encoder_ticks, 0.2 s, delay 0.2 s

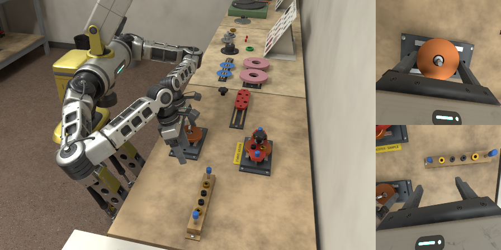R joints 66 69 -47 124 -101 97 44, 416 -291 954, 34 3 -94, 8 -100 0, 80. L joints 82 11 -89 111 -119 94 92, 386 -38 853, 37 -4 -93, -13 -99 -1, 98. Torso joints 326. Base. Camera 582 -1145 1639, -15 82 -56, 98 18 1
2795,2833,1514,3454,903,3157,2549,80,2978,2168,1035,3316,689,3115,3093,98,326,0,0,2048

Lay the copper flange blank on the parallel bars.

2795,2833,1515,3454,904,3157,2549,80,2973,2171,1032,3320,681,3109,3095,109,326,0,0,2048
